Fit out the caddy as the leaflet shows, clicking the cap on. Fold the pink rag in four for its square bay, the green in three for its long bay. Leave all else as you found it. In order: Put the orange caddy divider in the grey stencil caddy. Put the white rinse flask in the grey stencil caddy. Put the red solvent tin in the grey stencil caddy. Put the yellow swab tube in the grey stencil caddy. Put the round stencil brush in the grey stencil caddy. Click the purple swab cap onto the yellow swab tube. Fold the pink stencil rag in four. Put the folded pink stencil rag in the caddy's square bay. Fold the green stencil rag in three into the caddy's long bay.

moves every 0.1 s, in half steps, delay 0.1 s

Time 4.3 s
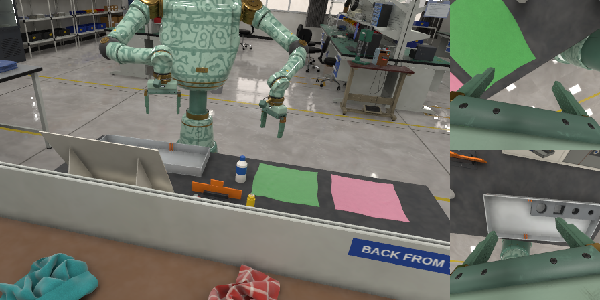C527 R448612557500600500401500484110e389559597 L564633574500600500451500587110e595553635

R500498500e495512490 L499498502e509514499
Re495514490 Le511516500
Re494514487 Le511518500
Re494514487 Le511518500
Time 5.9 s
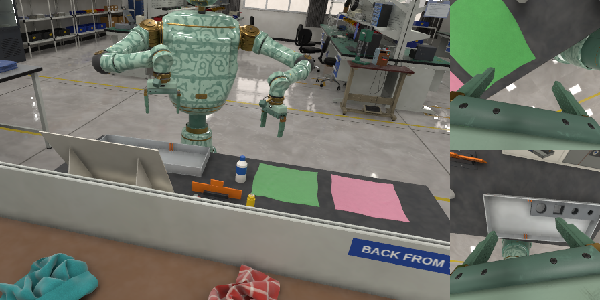C527 R448611557500600500401500484110e384572585 L564633575500600500451500587110e605571635

Re497510484 Le508522494
Re499512485 Le508524494
R499500502502502501500e499510485 L499500502e506524494
Re498508487 Le507522492
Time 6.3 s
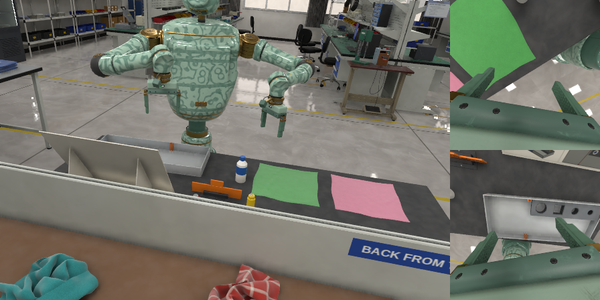C527 R448611557500600500401500484110e383574582 L564633574500600499451500587110e607576634

Re498508487 Le507520492
Re498510487 Le507522492
Re498510487 Le507522492
R498500499e498510487 Le507522492
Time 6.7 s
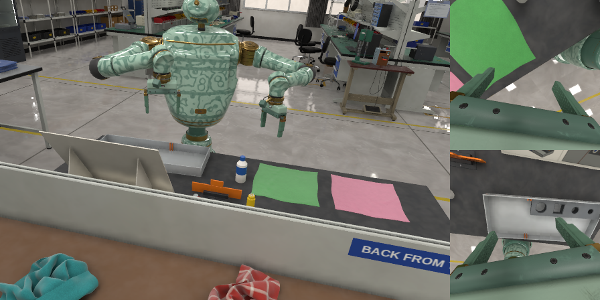C527 R448611557500600500401500484110e383575580 L564633575500600499451500587110e608579633

Re498510487 Le505522491
Re500508489 L499500502e505522491
Re501506490 Le505518493
Re501506492 Le503514492
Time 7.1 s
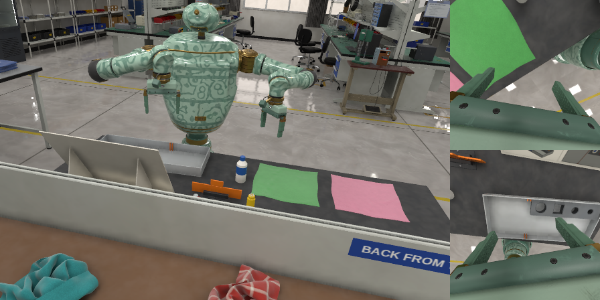C527 R448611556500600500401500484110e383577577 L564633575500600500451500587110e610584631

Re500506494 Le503512492
R499502502 L500502500
Re501504496 Le502508494
hold
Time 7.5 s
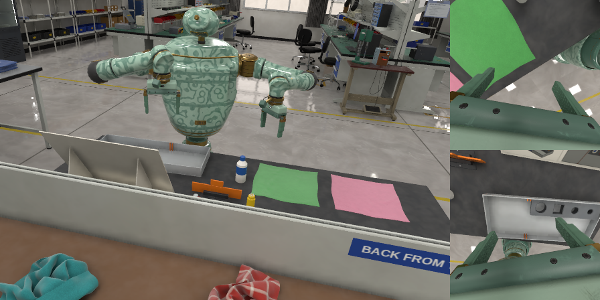C527 R448611556500600500401500484110e383579576 L564633574500600500451500587110e610586630

hold
R500500500e501502498 Le501504498
hold
hold
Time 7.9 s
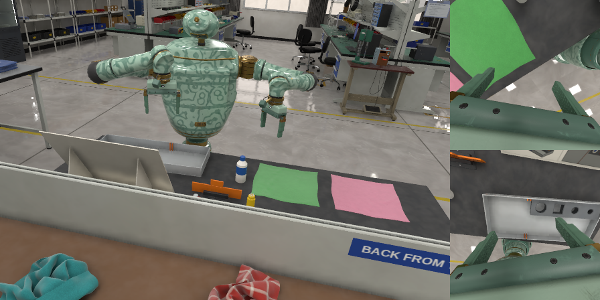C527 R448612557500600500401500484110e383579575 L564633575500600500451500587110e611587630

R500498500
hold
hold
hold
B501499495
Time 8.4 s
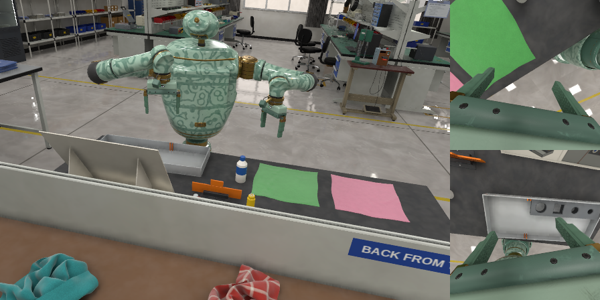C527 R448612557500600500401500484110e383579575 L564633574500600500451500587110e611587630

B502498484
B504496471
B506494459
B507492448
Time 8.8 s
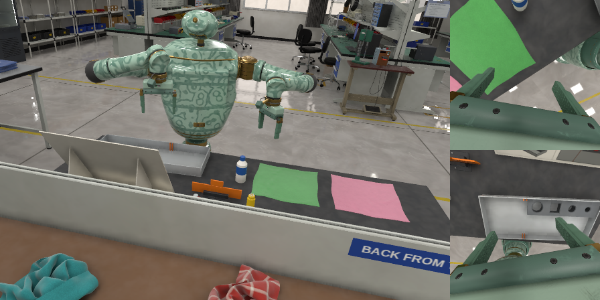C527 R443611557500600500401500489110e378579579 L559633570500600500455500589110e608588623

B508491438
B509490431
B510489426
B510488423
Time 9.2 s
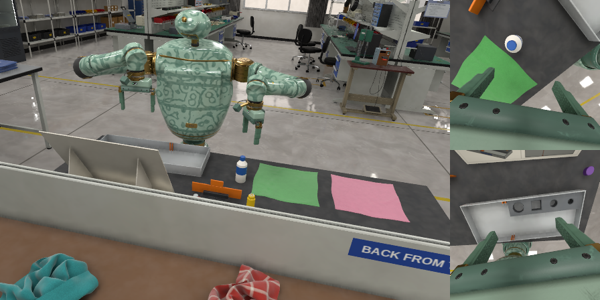C527 R419612561500600500400500507110e359579594 L536633553500600500471500596110e594588596

B510488423
B509489426
B509490431
B508491439
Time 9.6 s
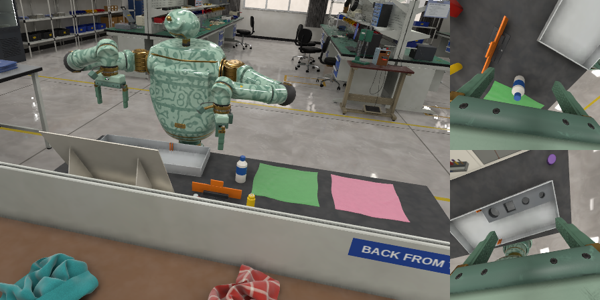C527 R391612572500600500404500529110e340579618 L503633538500600500493500600110e569587567

B507492448
B506494459
B504496472
B502498486
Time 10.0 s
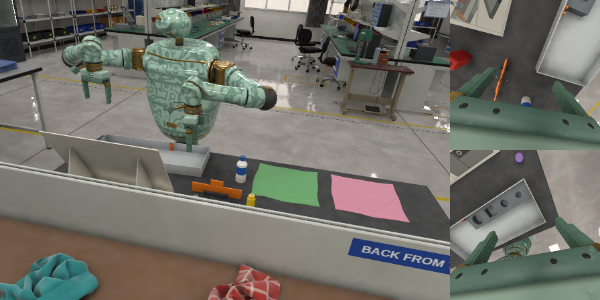C527 R373612584501600500410501544110e331579637 L479633532500600500509500600110e549587551

hold
hold
hold
hold
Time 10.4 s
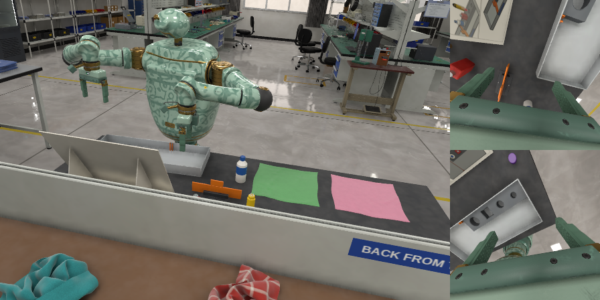C527 R371612586500600500411500546110e329579640 L475633531500600500512500599110e545588548

R480502521e488496530 L525496488500502500484
R461510539e478498556 L555494470500504500460
R451530550 L575498461500506500500
R449552550 L584508453500506500466
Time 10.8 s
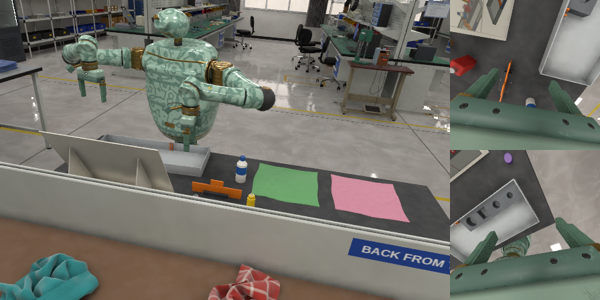C527 R366613591500600500411500546110e326580649 L483633527500600500514500599070e552587552

R459560539 L587522450500506500500
R472554526 L587530450498506499495
R487534514 L584540453498506499500
L577548457498506499500
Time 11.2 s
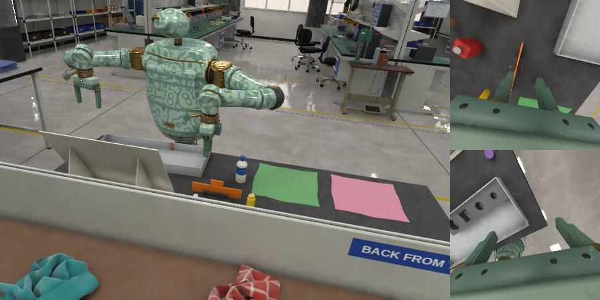C527 R358625598500600500411500546110e323588659 L501638517500600500518500598041e561589560

L564552463498506499500
L548548472498504499500
L525528488
L508508496
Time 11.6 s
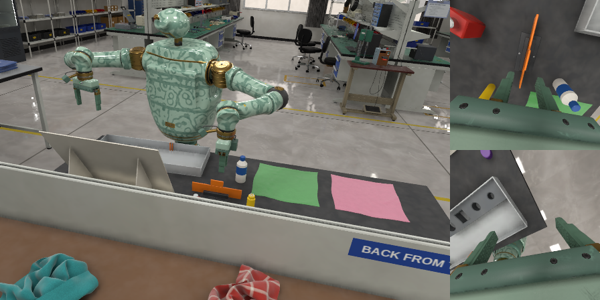C527 R358626598500600500411500546110e323588659 L513647510500600500522500598041e563590562

L500500500
hold
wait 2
L499498502
R499498502 L497498501
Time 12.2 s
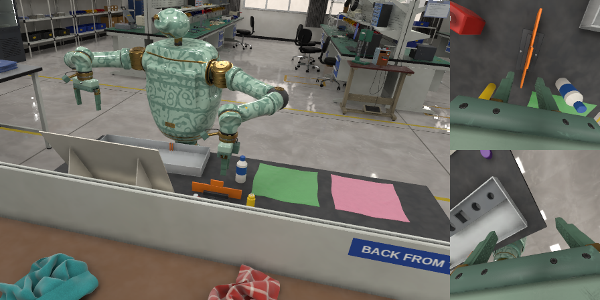C527 R358626598500600500411500546110e324588659 L514649509500600500522500598041e564590562

hold
hold
hold
L490518505
L480538510
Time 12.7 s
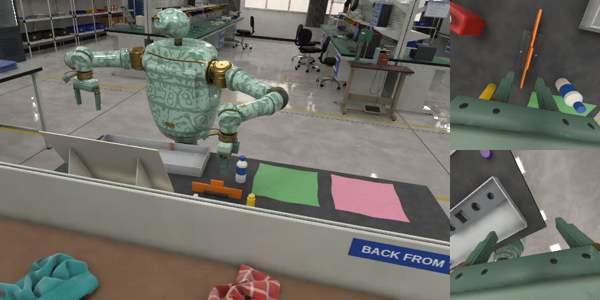C527 R358626598500600500411500546110e323588659 L514649509500600500522500598041e564590562

L472552513
L471556511
L482556509500500500500
L492554504
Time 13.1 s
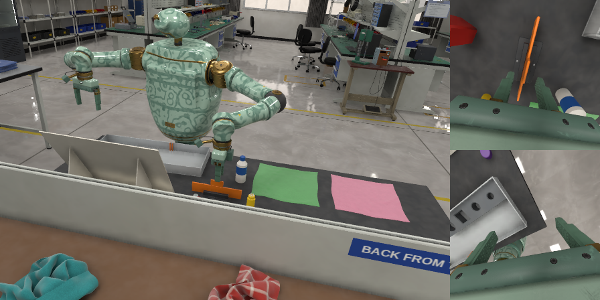C527 R358626598500600500411500546110e323588659 L508659512500600500522500598041e561594561

L499544502
L500532500
L500516500
hold
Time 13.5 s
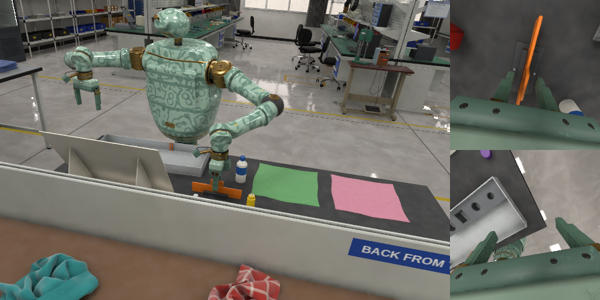C527 R358626598500600500411500546110e323588659 L508669512500600500522500598041e560598560

hold
L502498501500500500460
hold
hold
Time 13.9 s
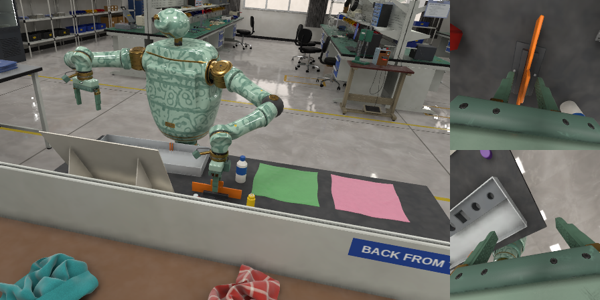C527 R358626599500600500411500546110e323588659 L508669512500600500522500598027e560598560

hold
L499500502
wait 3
L499476502
L496450505500504500500
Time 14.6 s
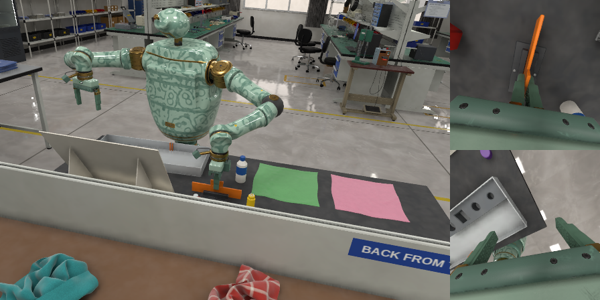C527 R358626598500600500411500546110e323588659 L508669512500600500522500598005e560598560

L483432519500516500500
L465430541500532500500
L450434557500544500500
L441440566501548498500
